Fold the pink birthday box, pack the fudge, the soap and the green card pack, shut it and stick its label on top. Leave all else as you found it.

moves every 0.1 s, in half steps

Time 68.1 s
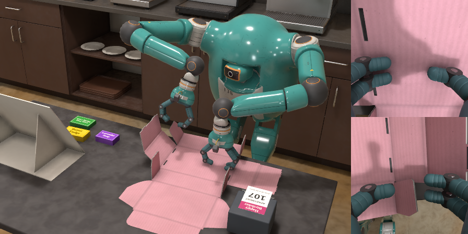C528 R500705615469592478411480540036t500473630i512526631m488526630e459636665 L541731578500600499408501540045t500532630i512470631m488470630e614656578

R520522575478500481500
R516532547483500479500t500505500i500495500m500495500
R510540514487500474500
R505542491488500470500i500495500m500495500 Li500500501
R502536484488500468500t500503500i500495500m500495500 Lt500503502
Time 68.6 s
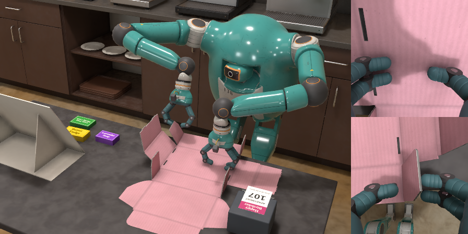C528 R504715621490593464409507542027t500477630i512521631m488521630e449642680 L541731578500600499408501540045t500532630i512470630m488470630e614656578

R502526486490500470500i500495500m500495500e482512546
R499512492494500483500t500503500i500495500m500495500 Lm500493504
Rt500503500i500495500m500495501
Rt500504500i500495500m500495501
Rt500504500i500495500m500495500 Lm500492504
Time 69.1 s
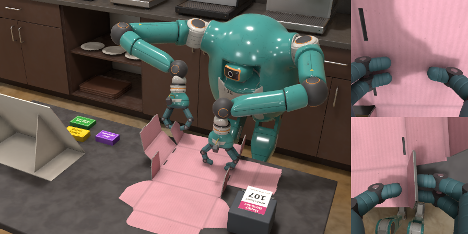C528 R504717620500592460411518541015t500482630i512513631m488514631e447644686 L541731578500600499408501540045t500531630i512470631m488470630e614656578

Rt500504500i500495500m500494500
Rt500504500i500495500m500494500
Rt500504500i500495500m500495500
Rt500505499i500495499m500495499
Rt500505499i500496499
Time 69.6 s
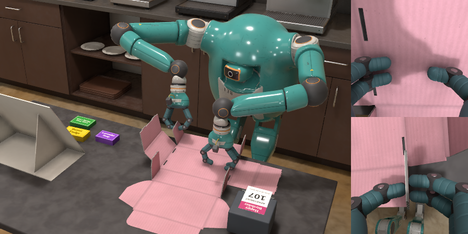C528 R504717620500592460411518541003t500488630i512507631m488507631e447644686 L541731578500600499408501540045t500531630i512469631m488470630e614656578

R503500496501500504500t500505500i500497500
R511498491513496520500t500503498i500498499m500497499
R516496484525490536500t500507494i500493495m500493495
R512494473536490531500t500511491i500489493m500489493 Li500500501
R504494468544492518500t500512491
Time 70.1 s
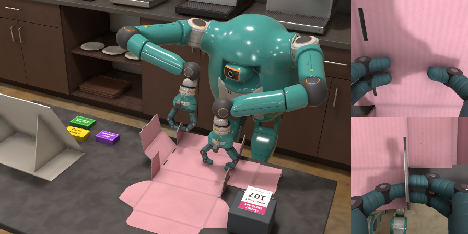C528 R506716617483596480407491537000t500490629i512505630m488505630e454642670 L541731578500600499408501540045t500531630i512469631m488469631e614656578

R496496469544496502500t500512492i500489494m500489494
R490498468540502491500
R485502464540506485500
R485504464536504485500
R491506477522502489500
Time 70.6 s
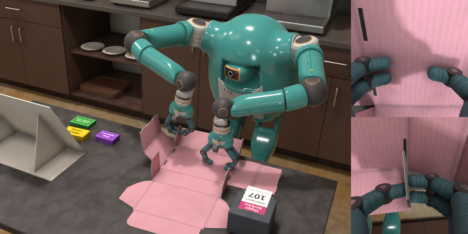C528 R504715610492598516406487532000t500490629i512505630m488506630e463643658 L541731578500600499408501539045t500531630i512469631m488469631e614656578

hold
hold
R497506492500502500500
R494508485504502499500
R491510479511502495500
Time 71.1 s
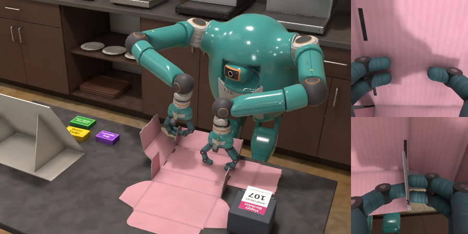C528 R504715609494598521406487531000t500490629i512505630m488506630e464644656 L541731578500600499408501540045t500532630i512469631m488469631e614656578

R488514472515504492500 Li500501501
R487516464517504492500
R485520464519504493500
R488522470519504493500
R490524472519504491500
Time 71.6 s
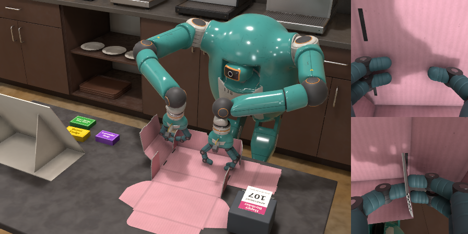C528 R501718603502592538405490530000t500490629i512504631m488506630e472650649 L541731578500600499408501540045t500532630i512470631m488469631e614656578

R489526474519504491500
R491526477517504494500
R495522481513504496500
R498516488506502497500 Lm500493503
Li500499500
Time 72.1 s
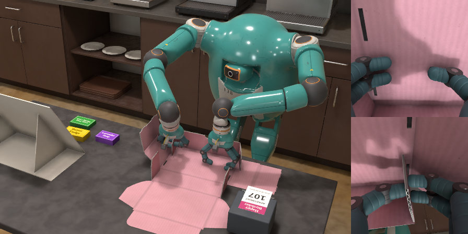C528 R500721600509586550405492530000t500490629i512504631m488507630e482656642 L541731578500600499408501540046t500532630i512470631m488469631e614656578

hold
hold
R498502498487502506500
R499494504474500513500
R503484510466498515500
R504480515459498517500 Lm500494504
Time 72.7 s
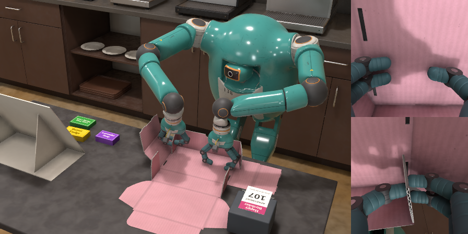C528 R500719601502593537405490530000t500490629i512504631m488506630e473651648 L540731578500600499408501540046t500532630i512470630m488469630e614656578

R507482519457498516500e442452553
R509484521458498514500
R507486521464498513500
R506490517470498510500t500510493i500492494m500491495
R505494509481500505500t500503498i500497498m500497499
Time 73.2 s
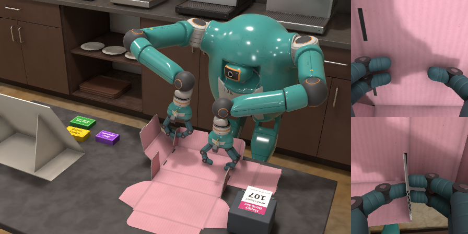C528 R502715607488599503406488531000t500490629i512505631m488505630e462642659 L541731578500600499408501540046t500532630i512470630m488469630e614656578

Rt500499500i500501500m500501500 Lt500502502m500495504
Rt500498500i500502500m500502500
Rt500497499i500503499m500504499
Rt500496499i500504499m500504499
Rt500489500i500514500m500512500
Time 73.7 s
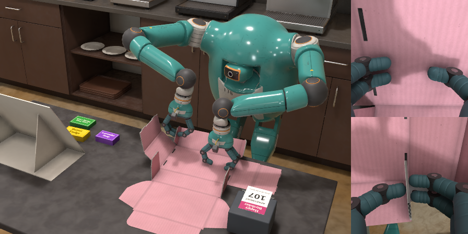C528 R503715607487599500406488532006t500486629i512508631m488509630e461641660 L541731578500600499408501540046t500532630i512470630m488469630e614656578

Rt500491501i500514500m500512500 Li500500501
Ri500510500
hold
Lm500495504
Li500499501
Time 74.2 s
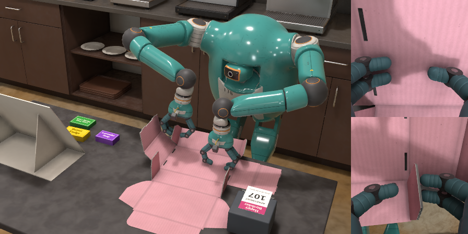C528 R503715607487599500406488532027t500477630i512521631m488521630e461641660 L541731578500600499408501540046t500532630i512470631m488469631e614656578

R498498498502500502500t500498500i500503500m500503501
R498486500503500510500t500496500i500505500m500505500
R500470502503502521500
R498458500506504531500 Lm500496504
R493452491510504534500
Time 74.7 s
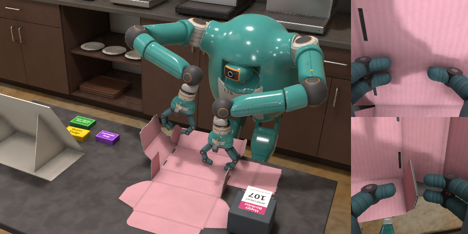C528 R502709607473596503409474533035t500474630i512526631m488525630e466637656 L541731578500600499408501540046t500532630i512470631m488469631e614656578

R483462463509504523500
R470478435509504511500
R463490418508504503500
R462496410506504499500 Lm500496503
R462504408503500496500
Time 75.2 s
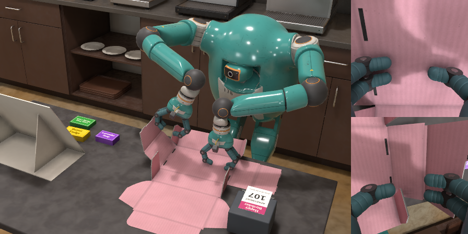C528 R494703591464593512414462534036t500473630i512526631m488526630e477636646 L541731578500600499408501540046t500532630i512470631m488469631e614656578

R460512408497498495500 Li500499500
R462516412495498495500
R463518414493498495500
R470516425493498495500
R474514440494498497500
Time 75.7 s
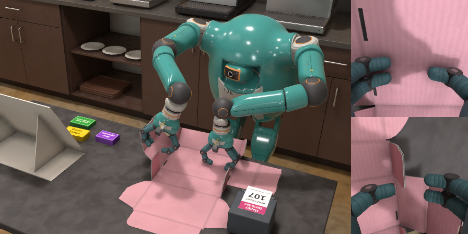C528 R485706568469595509412468534036t500473630i512526631m488526630e493645636 L541731578500600499408501540046t500532630i512470631m488469631e614656578

R485508464
R494504485 Lt500501501
R497502495
R498504498498500500500
Lt500501502
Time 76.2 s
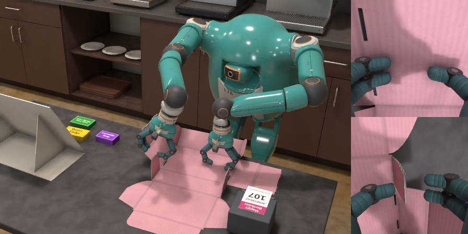C528 R483707564470595507411469534036t500473630i512526631m488526630e500647634 L541731578500600499408501540046t500532630i512469631m488469630e614656578

hold
hold
R500512498499500494500 L502508502500496500500
R502526498498500488500t500505499i500497499m500498500 L498498502500494500500m500497503
R502538498495500479500t500508499i500495499m500495500 L479496507502494500500
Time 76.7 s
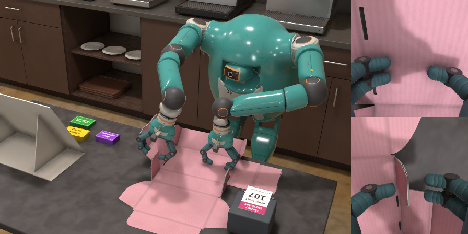C528 R483710563474596506410474535034t500474630i512526631m488526630e498649634 L540730578501600499407501538047t500532631i512469631m488468632e614656578

R502542498492500473500t500506500i500495500 L457498516t500501500i500501500m500499501
R502540500490500470500i500495500m500495500 L461508517t500497498i500503499m500504498
R502530500488500470500i500495500m500495500 L483520508t500494497i500506498m500507497
R502516498491500481500t500501500i500495500m500495500 L498520500t500493497m500507498
R500508498t500502500i500495500m500495500 L502516500500500500500t500496498i500502499m500505499
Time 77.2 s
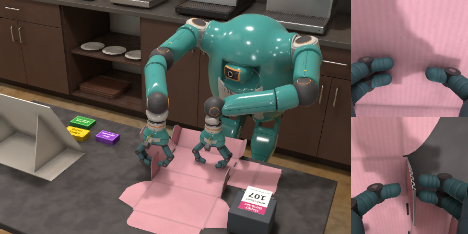C528 R484718563497600497407498536020t500481630i512518630m488518630e488653639 L534731580500600500407500536039t500528628i512474629m488471629e607657580

R500502498500500498500t500503500i500495500m500495500 L502514500t500499500i500499501m500502501
Rt500504500i500495500m500495500 Lt500502501i500498501
Ri500495500m500495500 Li500497502m500500502
Rt500504499i500495500m500495500 Lt500503502m500499502
Rt500504499i500495500m500495500 Li500496502
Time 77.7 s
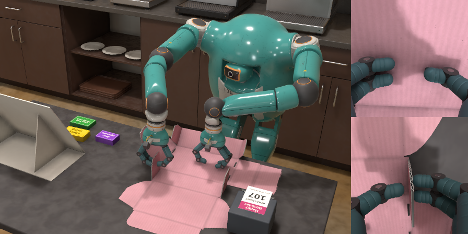C528 R484718563498600497407499536010t500485630i512511630m488511630e488653639 L534732580500600500407501536037t500527627i512474628m488472628e607657580

Rt500504500i500495500m500495500 Lt500504502
Rt500504500i500495500m500495500
Rt500504500i500496500 Lm500499502
Rt500501499i500499499m500499499
Rt500506495i500495496m500496496 Lm500498502
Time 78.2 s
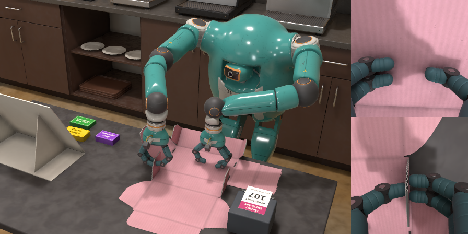C528 R484718563498600497407499536000t500489630i512506631m488506631e488653639 L534731580500600500407500536038t500528628i512474629m488472628e607657580

Rt500510492i500491494m500492494
Rt500512491i500490493m500490493
R504498503495500509500i500489494m500490495
R511494508487500520500t500512493
R514492514480500526500
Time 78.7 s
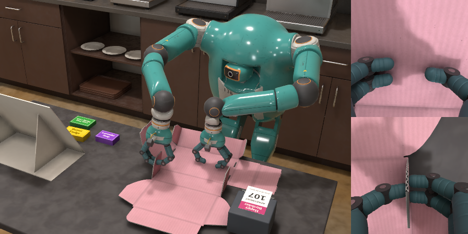C528 R485717564488599491407492537000t500490629i512506630m488505630e483651641 L534731581500600500407500536039t500528628i512473629m488471628e607657580

R517492521474498525500
R517494526466496524500e444464541 Lt500503502
R516494530459496519500
R517496535455496516500
R519500535455494516500i500488491m500490494
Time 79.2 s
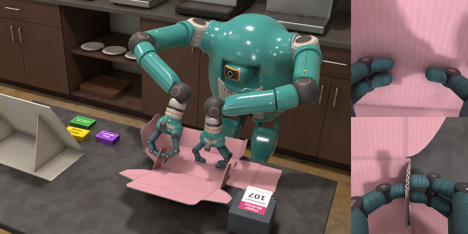C528 R488714571468585457409486540000t500490629i512507631m488505630e468643653 L534731581500600500407500537040t500529628i512473629m488471629e607657580

R521506535464494511500 Li500497502
R521512537477496505500
R519520537490498501500
R519526537498498498500
R517532537503498496500
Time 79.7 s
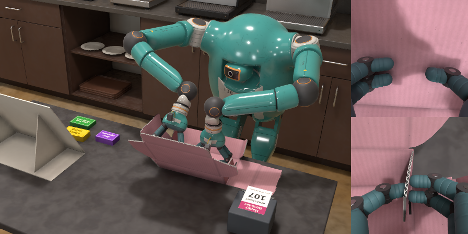C528 R492715579465575443410490541000t500490629i512508629m488505630e462644659 L534731581500600500407500537040t500529628i512473629m488471629e607657580

R515538534503500496500
R514540528503498496500
R511540522505498497500
R506534513
R504524503504498499500
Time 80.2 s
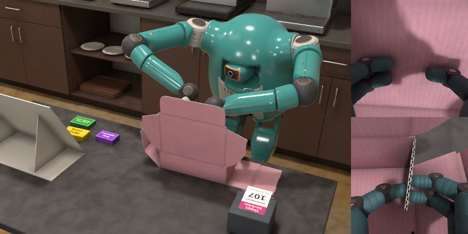C528 R494720585467575443410492542000t500490629i512509629m488505630e460648661 L534731581500600500407500537040t500529628i512473629m488471629e607657580

hold
hold
L504494499501500504500
L506472499503502508500
L508446501506504513500i500498501
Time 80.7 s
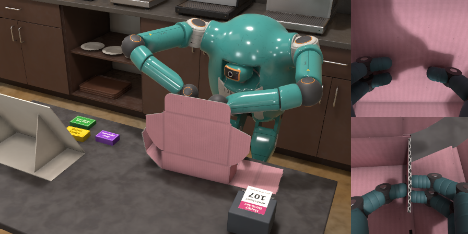C528 R494721585468576443409492542000t500490629i512507629m488505630e460648661 L534727581496600501407496537044t500531630i512471631m488470630e610656579

Rt500512491i500488495 L512428504508502517500t500495500i500504500m500504500
L516430502513490520500t500494500i500505500m500505500
L520440499521476521500i500505500m500505500
R500510500 L527452496527464522500t500497500i500505500m500505500
L529456494531456524500m500504500
